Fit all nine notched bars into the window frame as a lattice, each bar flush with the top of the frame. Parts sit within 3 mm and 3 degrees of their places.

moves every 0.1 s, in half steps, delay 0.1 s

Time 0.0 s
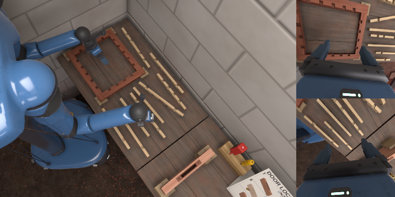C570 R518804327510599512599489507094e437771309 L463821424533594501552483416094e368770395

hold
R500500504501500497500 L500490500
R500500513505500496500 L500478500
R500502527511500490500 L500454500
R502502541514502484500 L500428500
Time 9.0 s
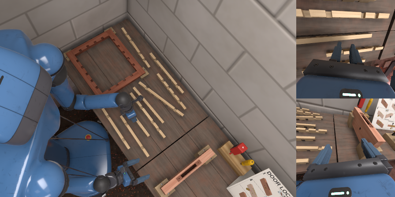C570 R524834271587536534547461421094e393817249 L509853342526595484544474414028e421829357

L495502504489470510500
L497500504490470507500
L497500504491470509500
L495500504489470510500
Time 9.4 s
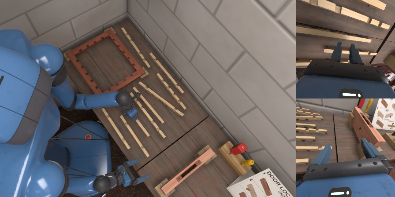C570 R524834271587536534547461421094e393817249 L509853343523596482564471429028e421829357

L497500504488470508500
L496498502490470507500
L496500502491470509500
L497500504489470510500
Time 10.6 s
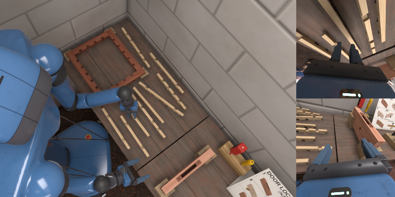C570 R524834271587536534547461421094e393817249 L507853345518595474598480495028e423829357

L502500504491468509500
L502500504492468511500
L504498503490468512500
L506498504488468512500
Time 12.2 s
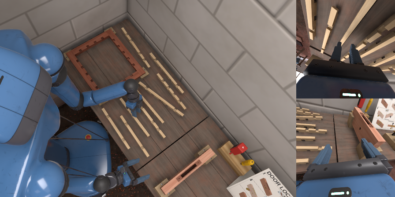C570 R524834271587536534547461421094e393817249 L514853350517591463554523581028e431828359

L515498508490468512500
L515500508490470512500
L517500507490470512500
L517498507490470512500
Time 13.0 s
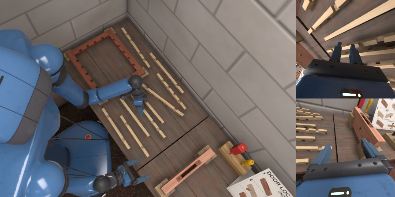C570 R524834271587536534547461421094e393817249 L521853353519588457506542590028e437827361

L519498511492474511500
L520500510492474511500
L520500510492474511500
L520498513492474511500
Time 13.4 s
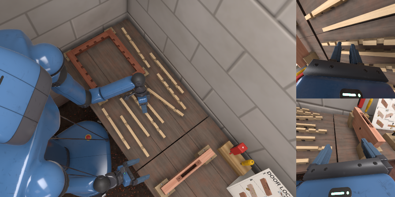C570 R524834271587536534547461421094e393817249 L526853356520587455484548586028e441827362

L520498513490474512500
L520498513490476512500
L520500513492476511500
L521500512491476509500
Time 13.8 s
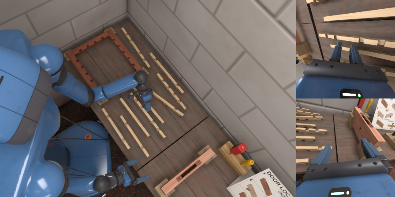C570 R524834271587536534547461421094e393817249 L530852358521586453464552577028e445826364

L521498512491476509500
L520498513492478511500
L512498507495486507500
hold
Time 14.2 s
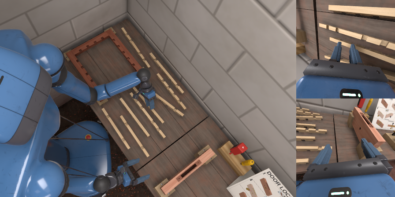C570 R524834271587536534547461421094e393817249 L535852361523584451446553566028e448825365

L500500500
hold
L501500502500498500500
L510500506497490504500
L517500512494480510500
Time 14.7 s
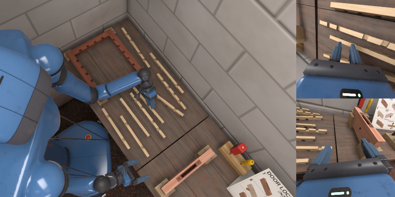C570 R524834271587536534547461421094e393817249 L536852362524584451443553563028e449825366

L522498514490476512500
L523498515490476512500
L521500516490476512500
L521498516490476512500
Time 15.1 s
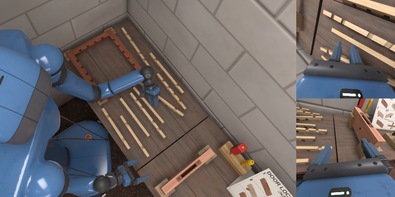C570 R524834271587536534547461421094e393817249 L541852365525583450429551548028e452823368

L523498515490476512500
L524498517489476510500
L524498517489476510500
L524500517490476512500
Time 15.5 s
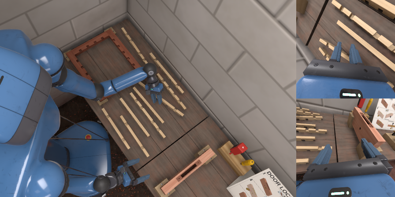C570 R524834271587536534547461421094e393817249 L546852368528581448417548530028e456822370

L525500519490474512500
L524498522488474512500
L526498521488474512500
L526498521488474512500
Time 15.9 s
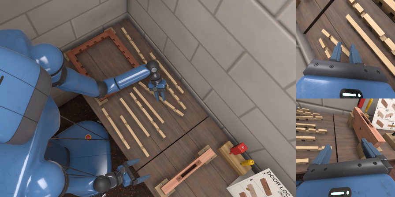C570 R524834271587536534547461421094e393817249 L551852373531579447409541509028e460819373

L527498523486474513500
L525498523486474513500
L526498525486474513500
L526500525486472513500
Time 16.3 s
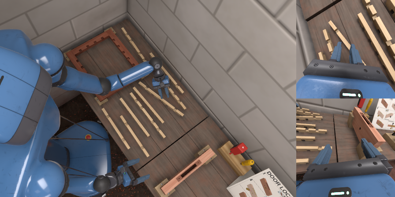C570 R524834271587536534547461421094e393817249 L557852378533577445406531487028e465816376

L526498525487472515500
L526498525486472516500
L527498527485472514500
L527498527485472514500
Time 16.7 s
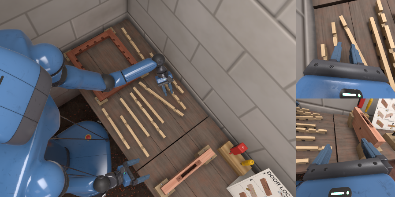C570 R524834271587536534547461421094e393817249 L563852383536575444408517464028e470813380

L524498526484474512500
L522498523487476511500
L518498518488480508500
L514500515492486506500
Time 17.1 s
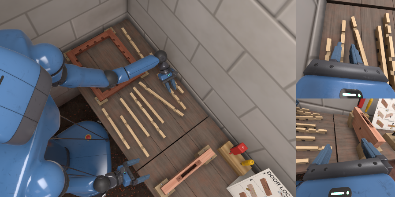C570 R524834271587536534547461421094e393817249 L568851389540572443416504446028e474808384

L509506509495492504500
L504510503498496501500
L501508502
hold
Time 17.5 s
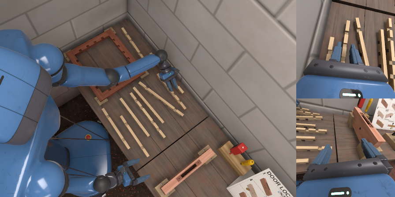C570 R524834271587536534547461421094e393817249 L570853390542571443419500441028e475807386

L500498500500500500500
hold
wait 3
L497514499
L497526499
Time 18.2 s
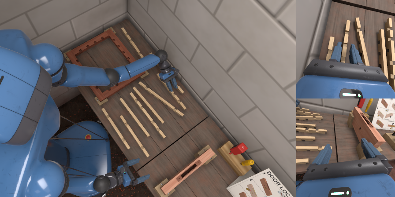C570 R524834271587536534547461421094e393817249 L570853390542571443419500441028e475807386

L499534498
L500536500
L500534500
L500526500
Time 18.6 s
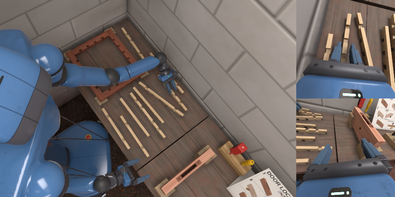C570 R524834271587536534547461421094e393817249 L570860390541571443419500441028e476806386

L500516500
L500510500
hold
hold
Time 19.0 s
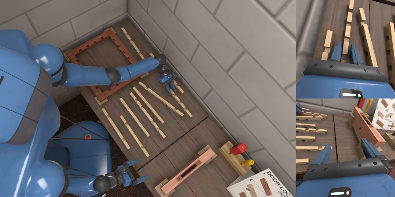C570 R524834271587536534547461421094e393817249 L570864390542571443419500441028e477805386

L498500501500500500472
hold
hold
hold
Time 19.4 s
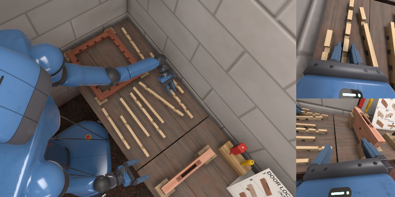C570 R524834271587536534547461421094e393817249 L570865390542571443419500441023e477805386

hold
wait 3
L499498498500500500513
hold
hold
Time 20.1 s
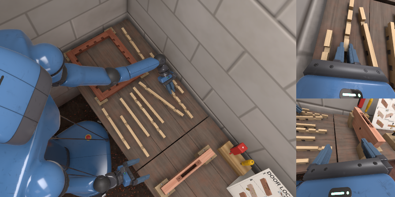C570 R524834271587536534547461421094e393817249 L569864390542571443419500441015e476805386

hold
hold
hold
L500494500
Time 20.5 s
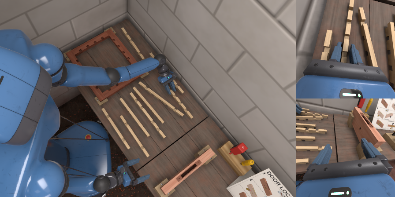C570 R524834271587536534547461421094e393817249 L569864390542571443419500441028e476806386

L500484500
L507478492
L518476478
L525480465
